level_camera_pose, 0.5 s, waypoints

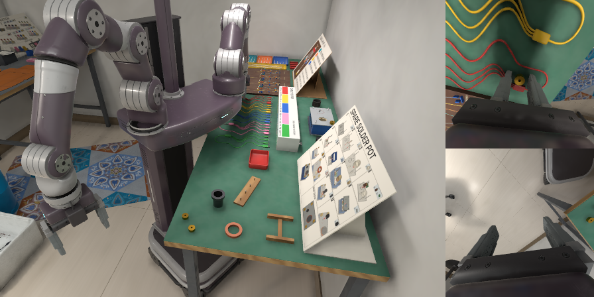R -330 542 404, 0 100 0, 70 0 71, 94. L 102 666 1435, 0 100 0, -100 0 2, 35. Base. Camera 1482, 0 58 81, 100 0 0
R417635351500600500570500571094 L525666609500600500400500502035 B500500500

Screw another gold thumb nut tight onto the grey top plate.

R418635351500600500570500571094 L526667609500600500400500502000
